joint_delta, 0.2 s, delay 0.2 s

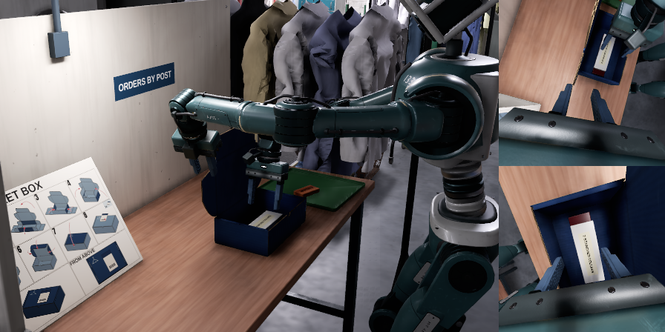R joints 63 10 -75 78 65 -83 -16, 484 32 103, 3 18 -98, 98 -19 0, 71. L joints 92 33 -95 58 118 -80 -73, 595 191 244, -3 -43 -90, -100 8 0, 36. Torso joints 439. Base. Camera 69 1440 738, 29 -90 -34, -95 -31 1

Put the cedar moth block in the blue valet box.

R490648509653517462550494 B500500500
